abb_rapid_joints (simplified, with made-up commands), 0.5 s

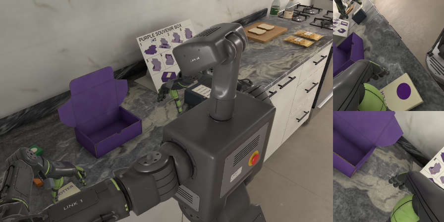R joints 46 51 -33 136 48 -106 57, 410 -217 1045, 0 0 -100, 100 -3 0, 96, tips 15 -12 123, 21 106 124, 4 106 125, -12 107 122, -28 104 102. L joints 72 76 -81 106 118 -65 -69, 382 292 958, 1 0 -100, -1 100 0, 93, tips 15 7 124, 21 -99 126, 4 -103 125, -12 -102 122, -28 -100 105. Torso joints 463. Base. Camera -331 567 1759, 57 -59 -57, -72 -70 0
T_ROB_R: MoveAbsJ [45.9,50.6,-33.0,136.4,48.0,-105.8,56.8], v10, fine, tool0;
T_ROB_R: g_MoveTo 96.0;
T_ROB_R: Set_thumb [15.0,-12.1,122.9];
T_ROB_R: Set_index [21.3,106.0,123.9];
T_ROB_R: Set_middle [4.2,105.9,125.3];
T_ROB_R: Set_ring [-12.3,107.1,121.6];
T_ROB_R: Set_little [-27.7,104.4,102.0];
T_ROB_L: MoveAbsJ [71.9,76.4,-81.4,106.1,117.7,-65.4,-69.4], v10, fine, tool0;
T_ROB_L: g_MoveTo 93.0;
T_ROB_L: Set_thumb [15.3,7.4,123.9];
T_ROB_L: Set_index [20.9,-98.6,126.4];
T_ROB_L: Set_middle [4.0,-102.5,125.2];
T_ROB_L: Set_ring [-12.4,-102.5,121.7];
T_ROB_L: Set_little [-28.1,-100.1,104.6];
Set_torso [462.6];
Set_base [0.0,0.0,0.0];

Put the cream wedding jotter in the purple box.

T_ROB_R: Set_thumb [15.0,-12.2,122.9];
T_ROB_R: Set_index [21.3,106.2,123.8];
T_ROB_R: Set_middle [4.2,106.1,125.2];
T_ROB_R: Set_ring [-12.4,106.7,121.7];
T_ROB_R: Set_little [-28.2,104.7,102.3];
T_ROB_L: MoveAbsJ [68.1,74.5,-82.7,104.0,116.4,-61.4,-71.6], v80, fine, tool0;
T_ROB_L: g_MoveTo 90.4;
T_ROB_L: Set_thumb [15.3,6.3,125.0];
T_ROB_L: Set_index [20.9,-102.5,124.9];
T_ROB_L: Set_middle [4.0,-99.5,125.2];
T_ROB_L: Set_ring [-12.4,-100.4,121.7];
T_ROB_L: Set_little [-28.3,-100.1,105.0];
Set_base [-0.3,-0.1,0.0];
